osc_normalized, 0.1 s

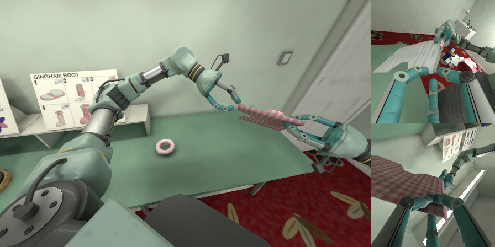R 511 -89 381, 18 98 0, -59 11 80, 0, tips 0 -6 145, 3 4 145, -10 2 146. L 507 83 411, 1 -90 -44, -58 -37 73, 21, tips 0 19 146, 16 -9 146, -16 -9 146. Base. Head 30 40. Camera 99 42 631, 66 38 -65, 50 -87 0

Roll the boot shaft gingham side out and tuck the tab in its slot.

[-0.022, -0.003, 0.067, 0.011, 0.041, 0.043, 0.69, 0.000, 0.000, 0.000, 0.000, 0.000, 0.000, 0.000, 0.000, 0.000, 0.067, 0.026, -0.064, -0.064, 0.247, 0.086, 0.67, 0.000, 0.000, 0.000, 0.000, 0.000, 0.000, 0.000, 0.000, 0.000, 0.000, 0.000, 0.000, 0.000, 0.000]
